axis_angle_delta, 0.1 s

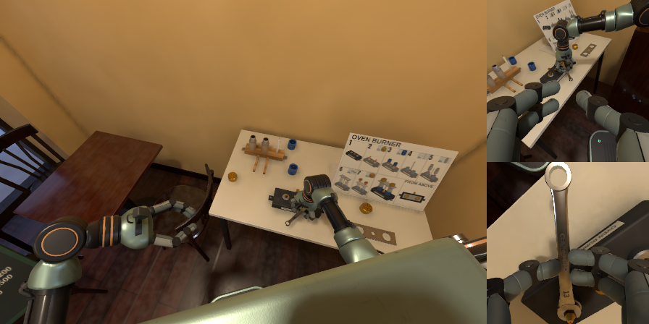R 406 -339 55, 2 3 -100, 90 44 3, 7, tips 0 -15 131, 12 8 131, -12 9 130. L 330 72 401, 11 -88 -47, -99 -7 -11, 18, tips 0 18 145, 12 -17 146, -12 -17 146. Base. Head -13 53. Camera 122 -18 884, 59 -14 -80, -23 -97 0

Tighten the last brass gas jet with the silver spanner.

right position: 0.0 0.0 0.0; rotation: 0.24 -0.33 0.91 1.6; gripper: 0.0; thumb: 0.0 0.5 -0.3; index: 0.0 0.0 -0.1; middle: 0.0 -0.2 -0.2
left position: 0.1 0.1 0.0; rotation: -0.96 0.10 -0.27 0.1; gripper: 1.8; thumb: 0.0 0.0 0.0; index: 0.0 0.0 0.0; middle: 0.0 0.1 0.0
base: 0.0 0.0 0.0
head: 0.1 0.1
